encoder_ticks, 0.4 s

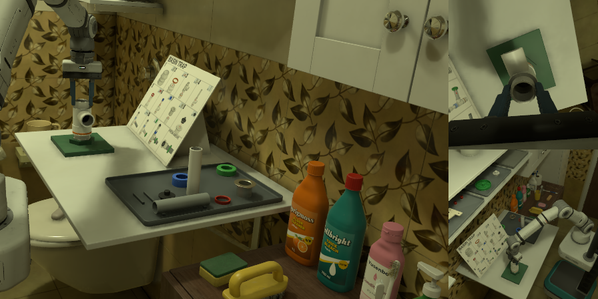R joints -64 39 78 0 63 160, 339 563 145, 0 0 -100, -99 10 0, 39. Torso joints 549. Base. Camera 159 -966 525, 38 87 -31, 93 -37 9
1323,2493,2932,2046,2769,3863,39,549,0,0,2048

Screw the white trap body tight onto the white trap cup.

1323,2494,2932,2046,2768,3890,56,549,0,0,2048
